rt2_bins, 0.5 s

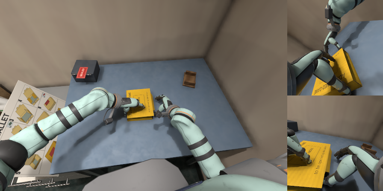R 418 -195 808, 36 45 -82, 86 -51 11, 70, tips 11 -2 104, 17 81 106, 4 80 105. L 415 -91 819, 1 -24 -97, -4 97 -24, 58, tips 12 12 103, 14 -81 106, 5 -37 62. Base. Head -17 50. Camera 113 -23 1391, 54 -19 -82, -29 -96 3

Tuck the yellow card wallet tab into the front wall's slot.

0 129 130 128 127 126 130 31 128 128 129 128 128 128 128 128 128 128 128 128 127 128 128 122 129 127 127 127 129 128 128 128 128 128 128 128 128 128
